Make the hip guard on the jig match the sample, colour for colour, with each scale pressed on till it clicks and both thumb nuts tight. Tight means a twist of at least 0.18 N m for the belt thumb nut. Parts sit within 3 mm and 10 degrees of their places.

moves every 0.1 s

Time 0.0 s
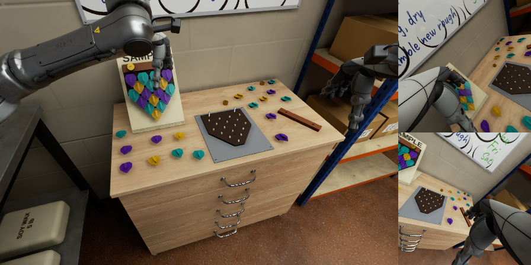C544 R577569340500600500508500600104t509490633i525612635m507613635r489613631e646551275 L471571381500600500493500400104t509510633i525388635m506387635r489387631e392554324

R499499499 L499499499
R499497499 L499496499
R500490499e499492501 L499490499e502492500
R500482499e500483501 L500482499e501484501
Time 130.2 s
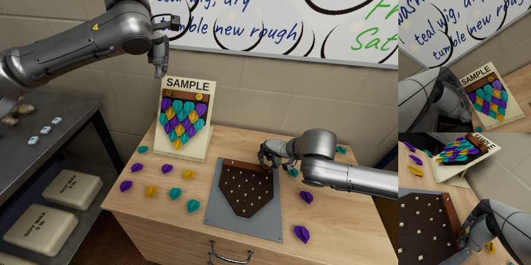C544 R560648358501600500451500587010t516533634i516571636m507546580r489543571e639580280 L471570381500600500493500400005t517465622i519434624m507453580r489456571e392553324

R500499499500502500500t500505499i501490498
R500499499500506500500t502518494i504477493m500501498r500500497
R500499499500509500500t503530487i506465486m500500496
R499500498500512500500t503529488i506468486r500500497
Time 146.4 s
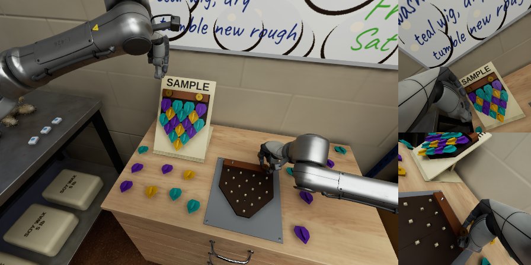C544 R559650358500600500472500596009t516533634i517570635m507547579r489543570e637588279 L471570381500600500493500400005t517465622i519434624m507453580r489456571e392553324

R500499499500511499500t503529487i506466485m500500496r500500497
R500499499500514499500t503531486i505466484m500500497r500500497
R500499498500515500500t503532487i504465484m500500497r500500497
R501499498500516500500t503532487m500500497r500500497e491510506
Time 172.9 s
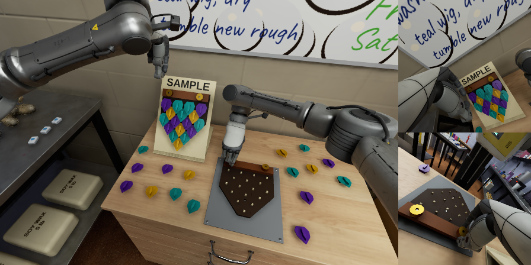C544 R530649366500600500462500407011t515532635i516572636m507547580r489543571e584575323 L471570381500600500493500400005t517465622i519434624m507453580r489456571e393553323

R501500499501525500500t501509497i501492498m500500497r500501497
R500500499501543500500t501512496i502489497r500500497e539501485
R501499498500552500500t501511497m500500496r500500497
R502499498500554501500t501511497i501490497m500500497r500500497
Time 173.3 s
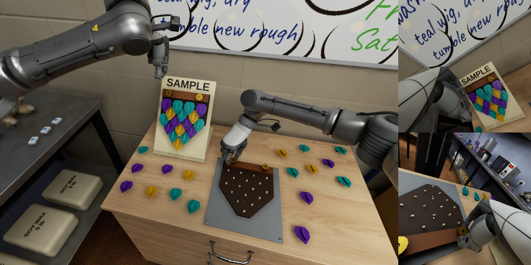C544 R530650366502600500414502449009t516533634i517570635m507547576r489543568e598575318 L471570381500600500493500400005t517465622i519434624m507453580r489456571e392553323

R502499499501554501500t501511497m500500497r500500497e546494476
R501499499501553501500t501511497m500500497r500500497
R501499499501549501500t501511497m500500497r500501497
R500499499501544501500e523505481
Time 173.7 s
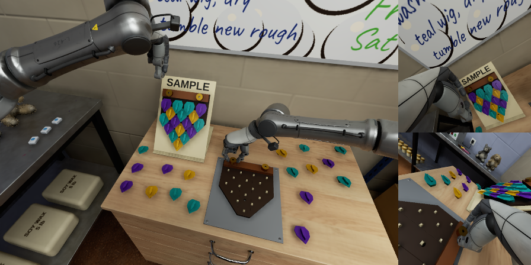C544 R531650366502600499403503523009t516534634i517570635m507547573r489544564e616571309 L471570381500600500493500400005t517465622i519434624m507453580r489456571e392553324

R499499499502542501500t501511497m500500497r500501497
R499500498502543501500
R499499499502544501500t501511497m500500497r500501498
R499499500502549501500t501511497m500501497
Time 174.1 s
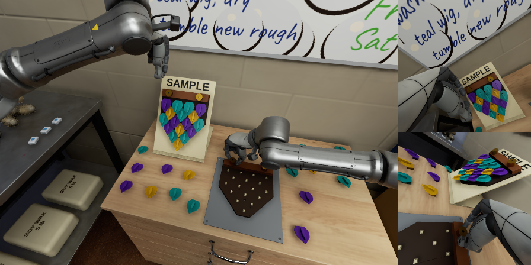C544 R531650366501600498438502578009t516533634i517569635m507547569r489545561e620584300 L471570381500600500493500400005t517465622i519434624m507453580r489456571e392553324

R499499500502553500500
R499499500501554499500t501512497r500501499
R499499501501554499500
R499499501501554498500
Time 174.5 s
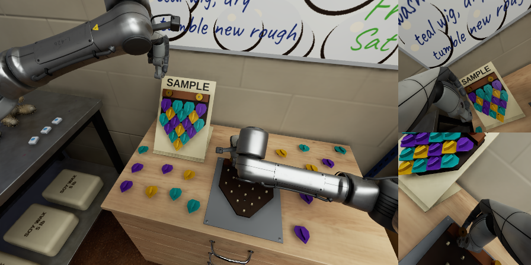C544 R531650366498600498514502599011t515531634i517568634m507548567r489546560e609603299 L471570381500600500493500400005t517465622i519434624m507453580r489456571e392553324

R499499500501551498500t501513497i501493499e449526513
R499499500501532498500
R499499500501511498500
hold
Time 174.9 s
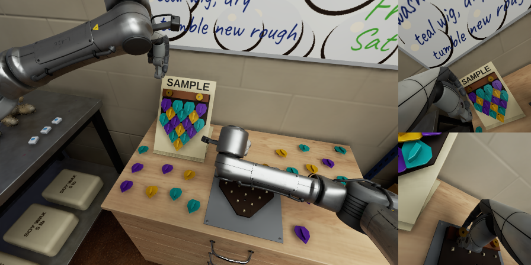C544 R531650366499600500550501586011t515531635i517568635m507548567r489546560e596611301 L471570381500600500493500400005t517465622i519434624m507453580r489456571e393553324

R500499501
R500499499500500500500
hold
Rt502515496
Rt502514496
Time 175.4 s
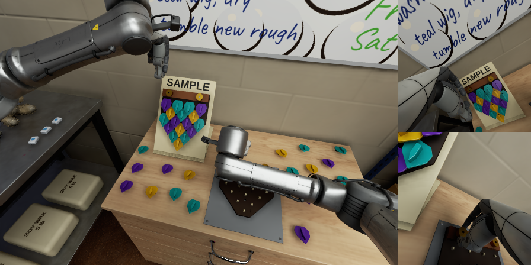C544 R531649366499600499550501586010t515532634i517568635m507548567r489546560e596611301 L471570381500600500493500400005t517465622i519434624m507453580r489456571e393553324

Rt501511497i501494498
R500499501500499500500t500505499i500497499
R499499502500496499500t500499500i500499500
R499499502500493499500i500501500
R500498501500489500500t500500499
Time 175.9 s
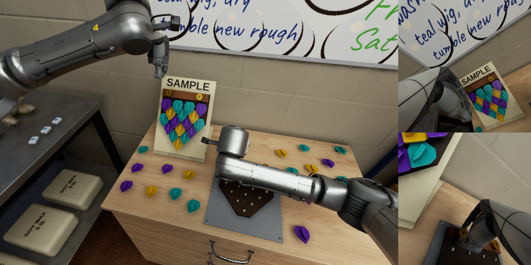C544 R530649366500600499545501589013t515529635i516569635m507548567r489546560e597610301 L471570381500600500493500400005t517465622i519434624m507453580r489456571e393553324

R500498500500475500500i500502500
R501498499501458500500t500499500i500503500e540476493
R502497498501449501500t500498500i500504500
R502497498500447501500t500498500
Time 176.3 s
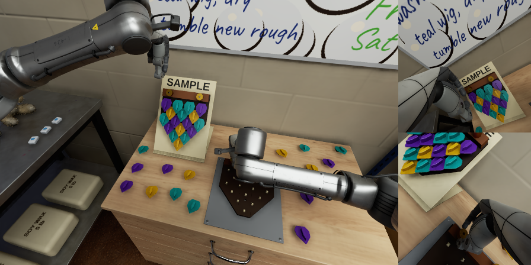C544 R530649366501600500491501600017t515527635i517572635m507548567r489546560e611601299 L471570381500600500493500400005t517465622i519434624m507453580r489456571e393553324

R501498499499447502500
R500498499499447502500m500499504r500499504e523451507
R500497499500451502500m500498507r500499506
R501497500500456502500t500501500m500498508r500499507
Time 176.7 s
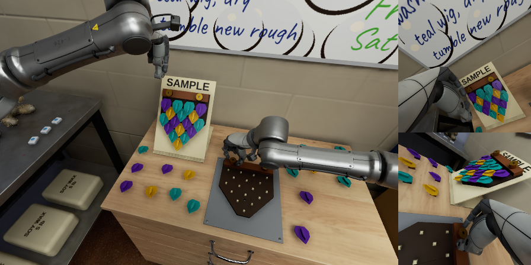C544 R530649366502600500424502564018t515526634i517574635m507547571r489545563e620582301 L471570381500600500493500400005t517465622i519434624m507453580r489456571e392553324

R502498500499459501500m500500507r500499506
R502497500499460501500m499501505r500499505e484474520
R500497500500459501500m499501504r500499503
R499497499499456501500r500499502
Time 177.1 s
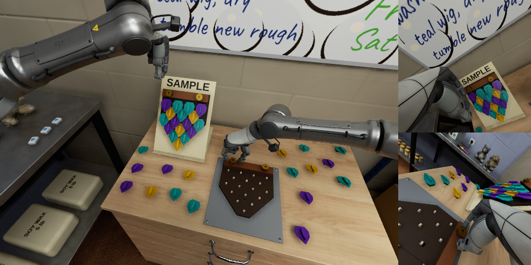C544 R531650366501600501400501508017t515527634i517574635m507547578r489544570e615570309 L471570381500600500493500400005t517465622i519434624m507453580r489456571e392553324

R498497498499451500500
R498498498499447500500m500500501
R499499498499446500500
R499500498498446500500
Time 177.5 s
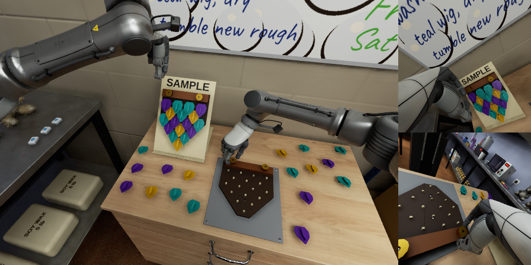C544 R531649366500600502423501436017t515527634i517574635m506547580r489543571e598575318 L471570381500600500493500400005t517465622i519434624m507453580r489456571e392553323

R499500498499447499500e441500523
R499499498499461498500
R500498498499482498500
hold
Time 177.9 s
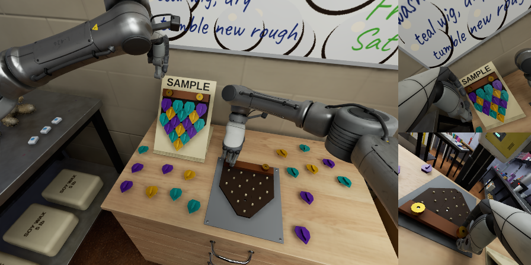C544 R531649366500600500468500405017t515527634i517574635m506547580r489543571e583574323 L471570381500600500493500400005t517465622i519434624m507453580r489456571e393553323

hold
Rt500501500i499501500
Rt501504500i500497500
R500499499501502500500t501505500i500496500
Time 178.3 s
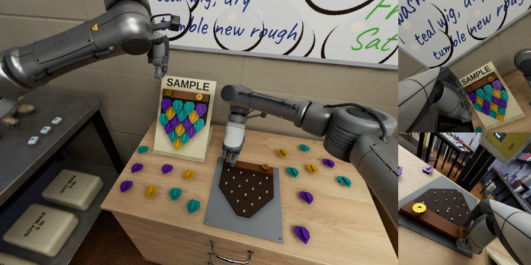C544 R531649366500600500468500405016t515528634i516575635m506547580r489543571e582574323 L471570381500600500493500400005t517465622i519434624m507453580r489456571e393553323

Rt501505500
R501499498500502500500t501504500i500496500
R501499499500504500500t500502499i500497499
R500500499500508500500t501506498i501493498m500500497r500501497
